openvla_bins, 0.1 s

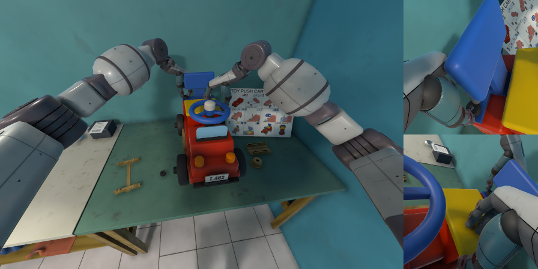R 72 -137 637, -2 74 67, -81 -40 42, 52, tips 21 22 153, 34 95 155, 9 94 154. L -92 -232 760, 6 78 63, -65 51 -56, 0, tips 10 -43 154, 36 -69 153, 9 -56 88. Base. Head -9 41. Camera 1415, 0 -75 -66

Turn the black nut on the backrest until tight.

128 128 128 128 128 128 112 128 128 128 128 128 128 128 128 128 128 128 128 128 128 128 0 125 133 129 130 124 129 128 128 128 128 128 128 128 128
